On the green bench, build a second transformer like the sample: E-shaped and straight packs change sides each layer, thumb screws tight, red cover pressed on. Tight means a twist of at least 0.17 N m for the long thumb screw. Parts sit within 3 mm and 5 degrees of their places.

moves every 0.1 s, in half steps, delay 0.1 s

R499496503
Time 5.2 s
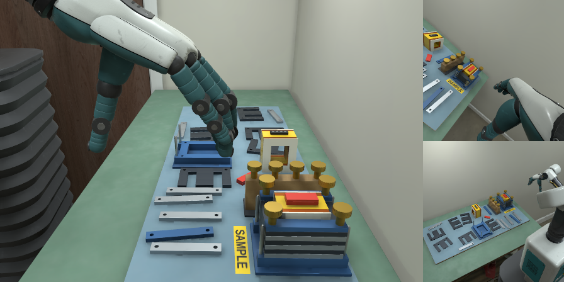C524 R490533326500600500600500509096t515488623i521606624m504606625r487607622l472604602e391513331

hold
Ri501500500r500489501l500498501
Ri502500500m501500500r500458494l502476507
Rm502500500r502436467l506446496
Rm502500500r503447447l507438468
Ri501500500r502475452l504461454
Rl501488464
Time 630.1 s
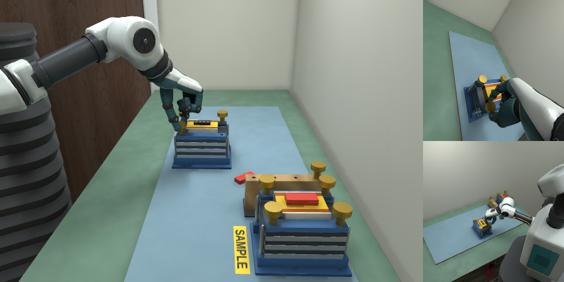C524 R484570430500600500573499569006t507532624i523561625m507545570r490542562l479540556e400538373

Ri495486495
Rt510516495
Rt508517494
Rt503499499i499502500
Rt501496499i499505500
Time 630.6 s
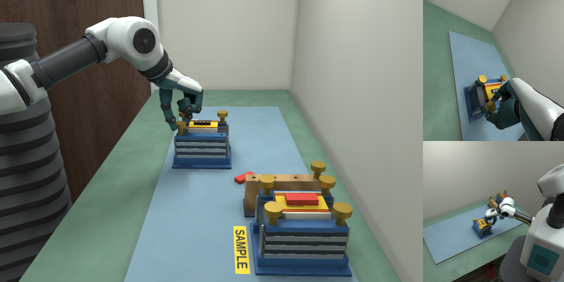C524 R484570430500600500573499569010t516529624i515563625m507545570r490542562l479540556e400538373

Rt500496500i500505500
Rt494498500i505503500
Rt488502500i512499500
Rt484506500i514494500
Rt488508500i511492500
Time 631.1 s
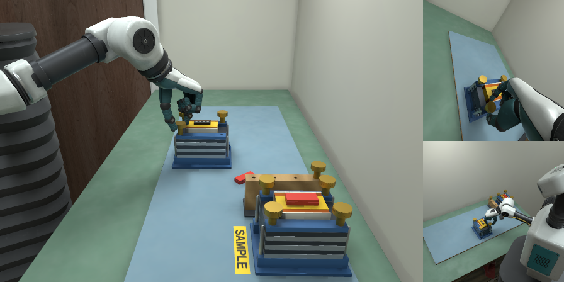C524 R483570430500600500573499569014t508527624i523567625m507545570r490542562l479540556e399538373

Rt497510500i503490499
Rt507513499i496487497
Rt511515498i492485495
Rt513509499i493489496
Rt513509498
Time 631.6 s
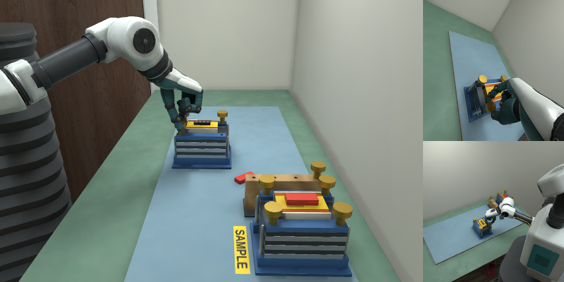C524 R483570430500600500573499569000t502536624i528558625m507545570r490542562l479540556e400538373

Ri494490495
Rt513511497i494489495
Rt513512496i494488495
Rt513513495i495487495
Rt512515494i495487494
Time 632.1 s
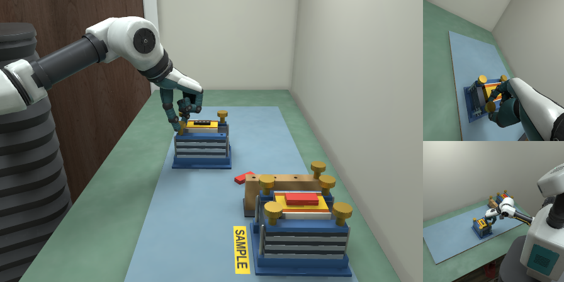C524 R484570430500600500573499569007t508531625i522561625m507545570r490542562l479540556e400538373

Rt511516494
Ri498485495
Rt504500499i498501500
Rt502497499i498504500
Rt502496500i499505500
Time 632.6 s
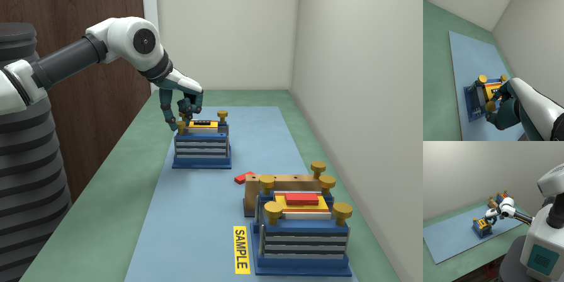C524 R483570430500600500573499569012t516528624i515565625m507545570r490542562l479540556e399538373

Rt497497500i502503500
Rt490500500i509500500
Rt485504500i514496500
Rt485507500i513493500
Rt493509500i506492499
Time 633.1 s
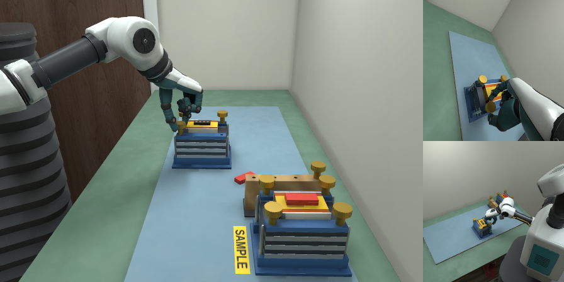C524 R483570430500600500573499569012t505527624i526565625m507545570r490542562l479540556e399538373

Rt503512499i498489498
Rt511515498i493486496
Rt514510499
hold
Rt513509498i495489496
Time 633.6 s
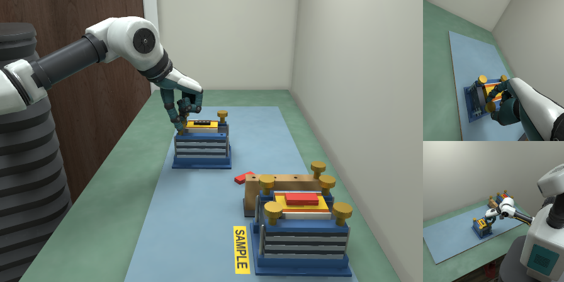C524 R484570430500600500573499569001t503535624i528559625m507545570r490542562l479540556e400538373

Rt512510497i494489495
Rt513511496i493488495
Rt513512495i493488494
Rt513514495i494487495
Ri496486495
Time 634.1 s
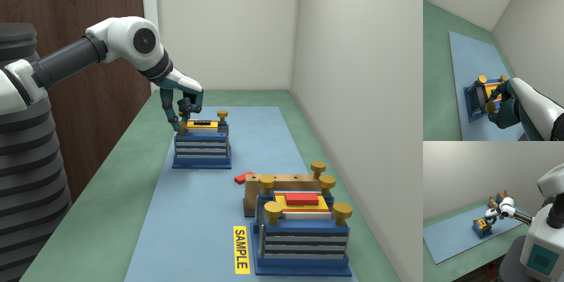C524 R484570430500600500573499569008t509530624i521562625m507545570r490542562l479540556e400538373

Rt510517495i498486495
Rt504500500i497501500
Rt503498500i498503500
Rt503496500i499505500
Rt500497499i500504499
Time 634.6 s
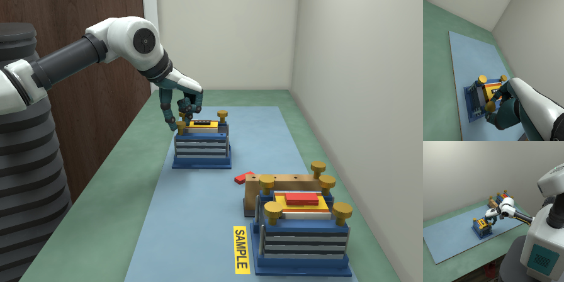C524 R483570430500600500573499569012t515528624i515565625m507545570r490542562l479540556e400538373

Rt493499499i506502499
Rt486503500i512497500
Rt484507500i514494500
Rt490508500i510492500
Rt500510499i502490499
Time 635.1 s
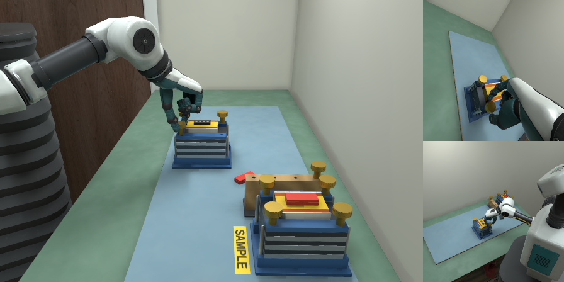C524 R483570430500600500573499569010t502529624i528564625m507545570r490542562l479540556e399538373

Rt508513498i495487497
Rt511515497i492485495
Rt513509499i494489496
Ri494490496
Rt513509498
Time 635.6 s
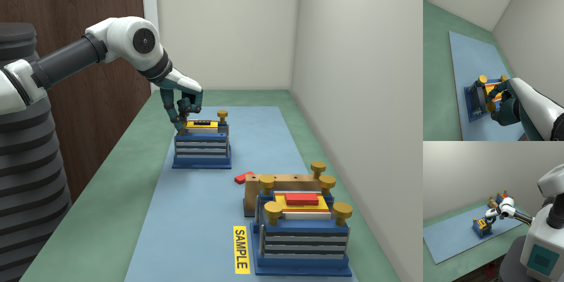C524 R483570430500600500573499569001t503535624i528558625m507545570r490542562l479540556e399538373

Ri494489495
Rt512512497
Rt512512496i495488495
Rt511513496i495488495
hold
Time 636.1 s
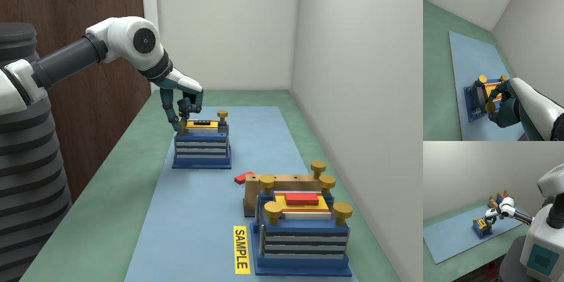C524 R484570430500600500573499569006t508531624i524561625m507545570r490542562l479540556e400538373

Rt510514496
Rt500499499i499502499
Rt499496499i501505499
Ri501505500
R499498503t496498500i504502500
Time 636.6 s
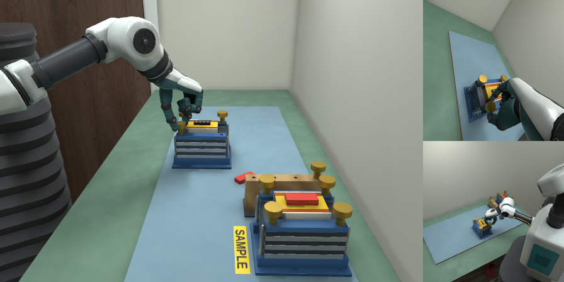C524 R483570430500600500573499569012t510528624i521565624m507545570r490542562l479540556e400538373

Rt493502500i507498500
Rt491505500i509495500
Rt492506500i507494500
Rt498508500i501493500
Rt506512499i495489498
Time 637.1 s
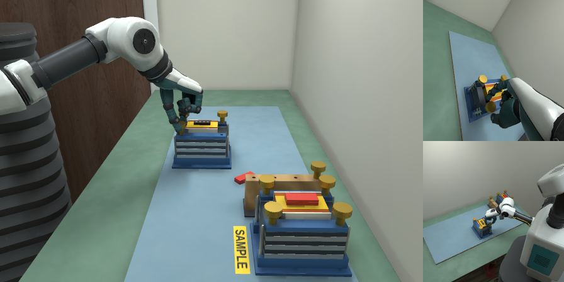C524 R483570430500600500573499569007t500531624i531562625m507545570r490542562l479540556e399538373

Rt511515498i492485496
Rt513509499i494489496
hold
hold
hold
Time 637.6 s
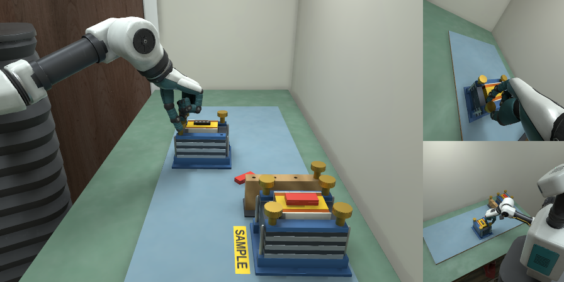C524 R484570430500600500573499569002t504535624i527558625m507545570r490542562l479540556e399538373

Rt511510498
Ri495489496
hold
hold
Ri496489496
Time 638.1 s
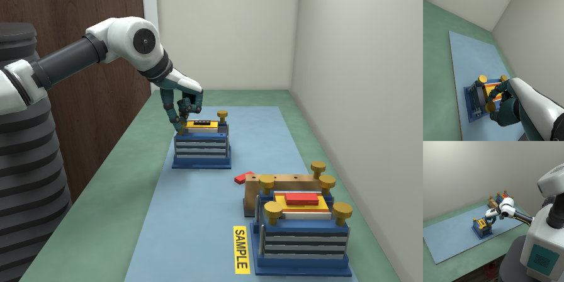C524 R483570430500600500573499569003t505533624i526559625m507545570r490542562l479540556e399538373

Rt508514497i496487495
Rt503508498i499493497
Rt498500499i503501499
Rt496497500i504503500
Rt499495500i500505500
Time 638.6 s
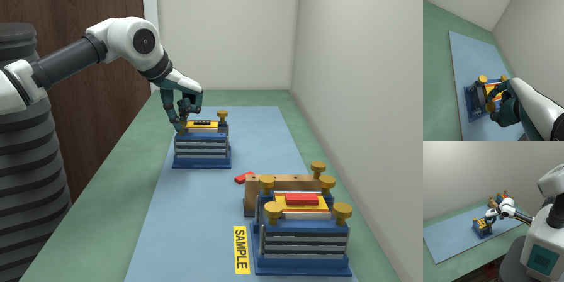C524 R483571430500600500573499569004t503533624i528560625m507545570r490542562l479540556e399538373

Rt505494500i495506500
Rt511494500i489506500
Rt512496500i488504500
Rt499501500i501500500
Rt502499500i497501500m500499504r500500502l500500501
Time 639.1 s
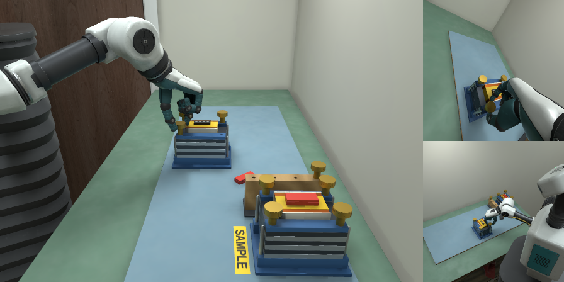C524 R483570430500600500573499569015t513526624i518568625m507545570r490542562l479540556e399538373

Rt503499500i497501500l500499503
Rt506495500i496504500m500499504
Rt503496500i497503500r500499501
Rr500499501
hold
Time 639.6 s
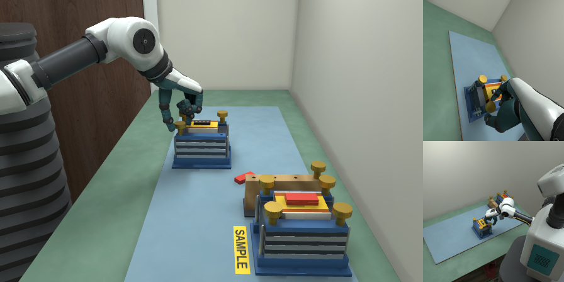C524 R483570430500600500573499569019t515523624i516571625m507543574r490541564l479539559e399538373

Rr500499501
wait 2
R501476502498502501500t500499500i500501500
R508456497498506501500
R531450480500520500500
R557464462500536500500
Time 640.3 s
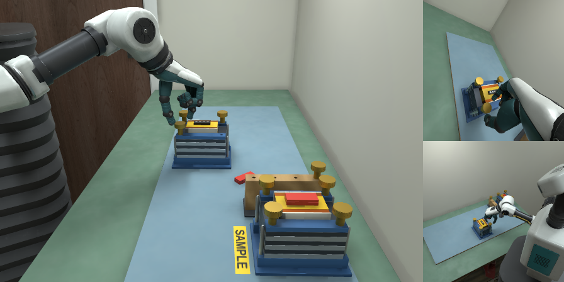C524 R485565430500600500575500567021t515522624i515572625m507543574r490540566l479539559e401537372

R580480445500548500500
R595490438500554500500
R601496433500556500500
R601496433500556500500
R601498433497556499500
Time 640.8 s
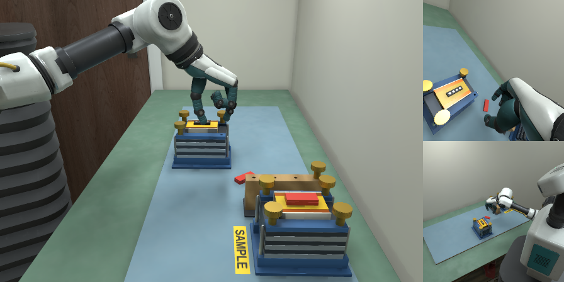C524 R508562413499600501597500526021t515521624i515572625m507543574r490540566l479539559e415532371

R599498434497556499500
R601498432497556499500
R601498432497556499500
R599498432499556498500
R596498435499556498500
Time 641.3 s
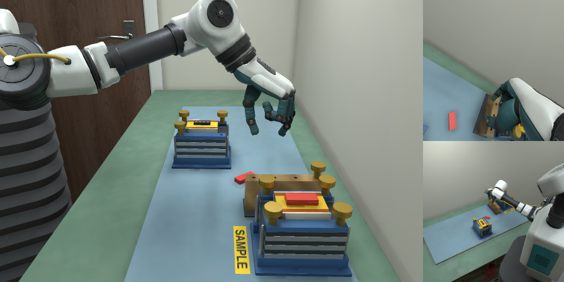C524 R531562398499600501599501483021t515521624i515572625m507543574r490540566l479539559e428530380

R587502441497550499500
R572510453498542501500
R547524470498530501500
R521532488497518499500
R504526499497508499500
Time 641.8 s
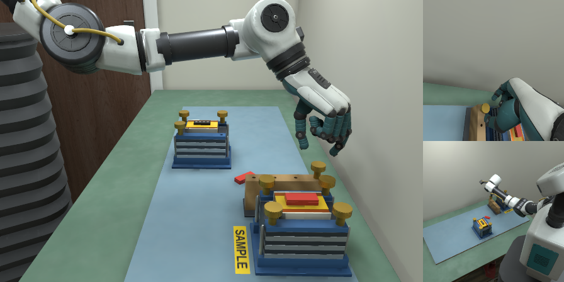C524 R549567385499600501586502449021t515521624i515572625m507543574r490540566l479539559e447519397

hold
hold
hold
hold
hold
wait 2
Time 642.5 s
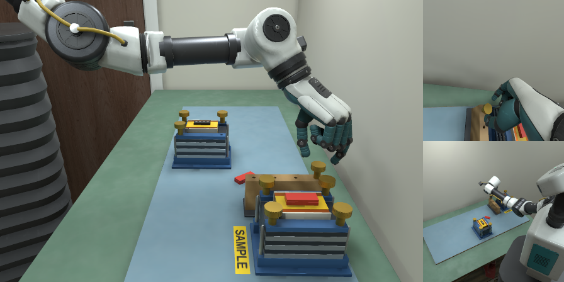C524 R549568385499600500585501448021t515521624i515572625m507543574r490540566l479539559e447519398

hold
R496494499
R495494498
R495494498
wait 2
R496504499499502498500
R494514500
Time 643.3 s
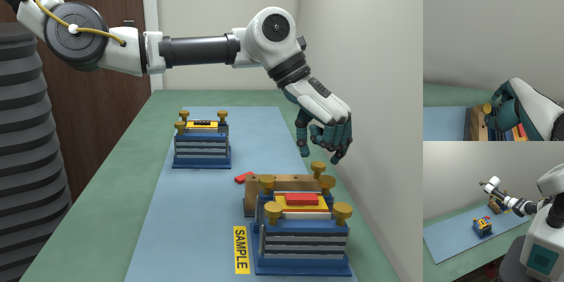C524 R549568385499600500585501448021t515521624i515572625m507543574r490540566l479539559e447519398

R494522500499500498500
R496520501
R496512501
hold
hold
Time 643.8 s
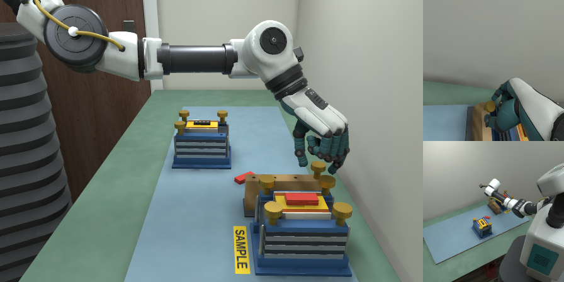C524 R549573385500600500585500448021t515521624i515572625m507543574r490540566l479539559e446520399

Rt500506500i500495500
Rt500501500i500498500
Rt501506499i501495499m500500499r500500499l500500499
Rt500504500i500496500m499500500r500500501l500500501
Rt500503500
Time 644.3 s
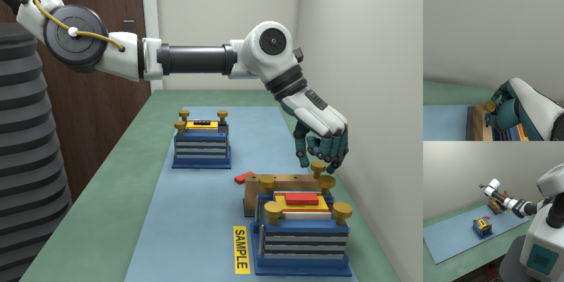C524 R549573385500600500585500448015t515525624i516568625m507543574r490540565l479539559e446520399

Rt499502501m500500501r500500501l500500501
Rt500503500i500496500
Ri500496500
Rt500501500i500499500
Rt501505499i501495499m500500499r500500499l501500499
Rt501510497i501490497m500500497r500500497l501500497
Rt501513496i501488496
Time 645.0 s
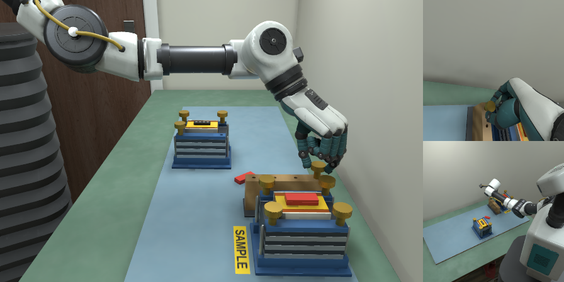C524 R549573385500600500585500448009t515529624i516565625m506543573r490540565l479539559e446520399

Rm500500497r500500497
Rt501513497i502487497m500500497r500500497l501500497
Rm500500497
Ri502487496m500500497r500500497
Rt501513496m500500497r500500497l500500498
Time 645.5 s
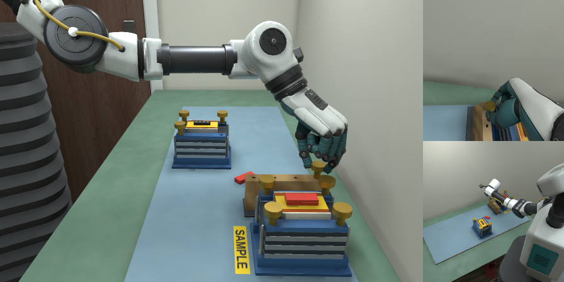C524 R549573385500600500585500448008t515530624i515564626m507543569r491540561l480539555e446520399

Ri502486495m500500497l500500498
R496484501t501514496i502487496m500500497r500501497l500500498
R496464501
R497436499m500500497r499501498l500501499
R497414499
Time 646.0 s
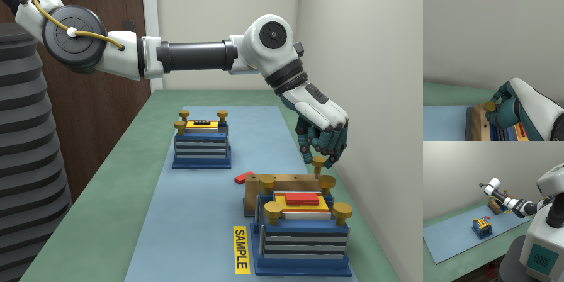C524 R549569385500600500585500448008t515530624i515564625m507544565r491541558l479539553e446520398

R489404510500496500500
R472410527500490500500m500501499r500502499l500501499
R450436550500482500500
R433466567500476500500
R422488579501474502500
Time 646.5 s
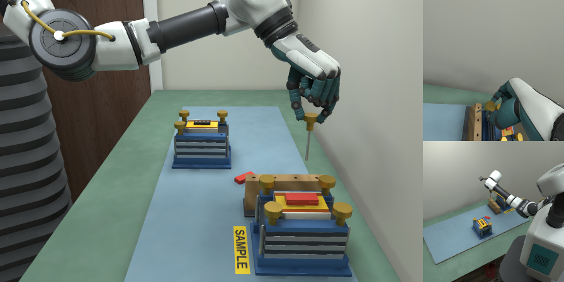C524 R543551391501600500589499455009t515530624i515564625m507544563r490542556l478541551e443522392

R419496582501472502500
R418498585501472502500
R418500585501472502500
R419500582503472501500
R421498582503472501500
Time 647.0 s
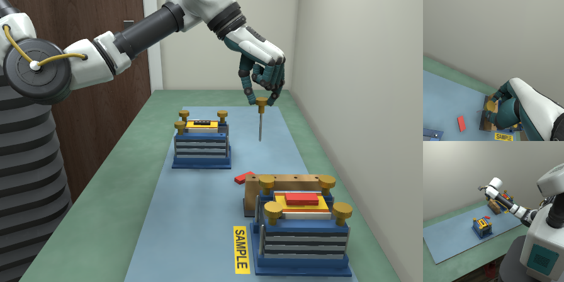C524 R524550411501600500597499476009t515530624i515564625m507544563r490542556l478541551e431532392

R425498576501476502500
R433498569501478502500
R450504554501482502500
R465512538500486500500
R480514520500492500500
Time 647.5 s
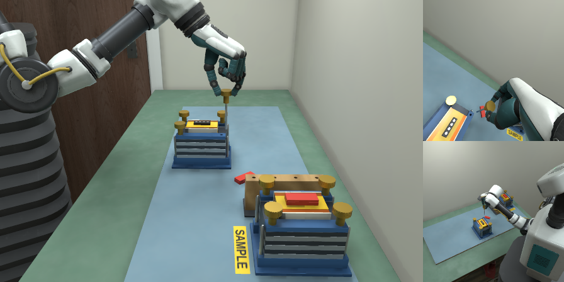C524 R508551427500600500600500495009t515530624i515564625m507544563r490542556l478541551e419540401

R490508508
R497500503
hold
hold
hold
hold
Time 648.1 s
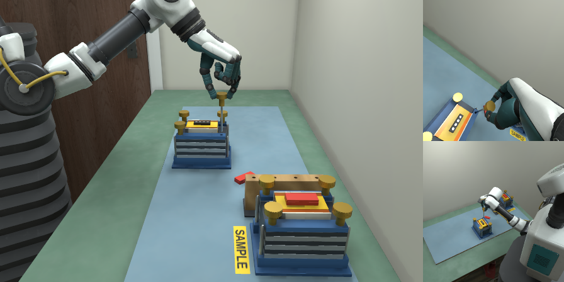C524 R507553429500600500600500497009t515530624i515564625m507544563r490542556l478541551e416542403

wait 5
R499498503t500514496l500501500
R497502503498500501500
R497504503
R497506503
R498506501
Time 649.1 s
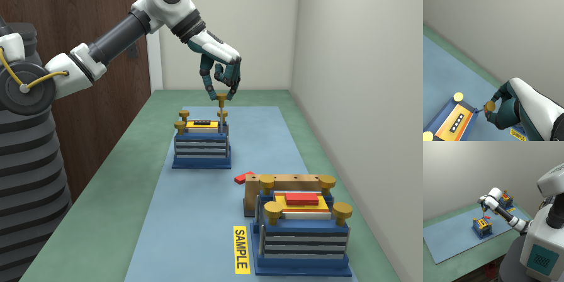C524 R507554429500600500600500497009t514530624i515564625m507544563r490543556l478542551e416542404

R498506501
R498506501
R496506501
R496506501
R498506501
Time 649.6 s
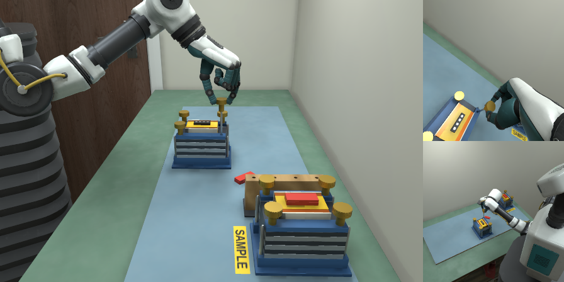C524 R507556429500600500600500497009t514530624i515564625m507544563r490543556l478542551e415542403

R499506503
R499506503
R499506503
R498508501
R498508501
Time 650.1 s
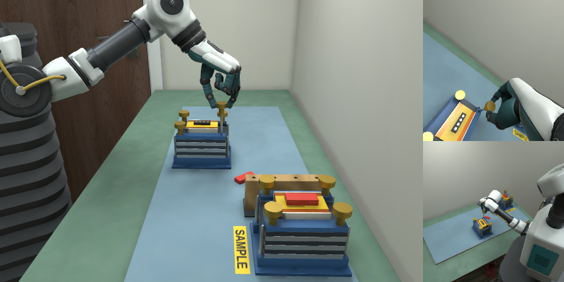C524 R507559429500600500600500497009t514530624i515564625m507544563r490543556l478542551e414543404

R498508501
hold
hold
hold
R499510503
R498522501
